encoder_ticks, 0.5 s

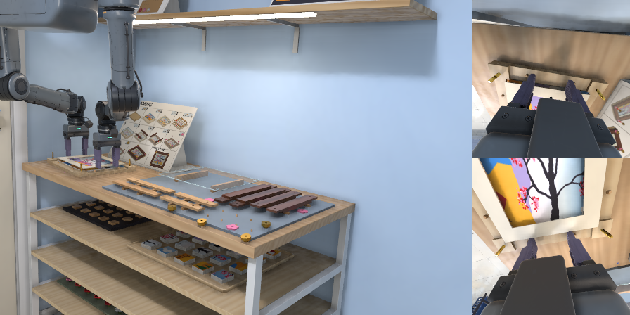R joints 4 2 -46 81 -31 -82 5, 301 34 39, 0 -1 -100, 95 -32 0, 62. L joints -5 -4 7 89 18 -83 46, 386 288 37, 0 -2 -100, 95 -32 0, 62. Torso joints 619. Base. Camera -944 -1150 402, 88 44 -18, 46 -89 6
2097,2069,1522,2972,1700,1110,2104,62,1990,2003,2129,3056,2252,1102,2573,62,619,0,0,2048

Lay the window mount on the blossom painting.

2106,2068,1510,2956,1709,1139,2104,62,1997,1990,2141,3035,2244,1112,2567,62,619,0,0,2048
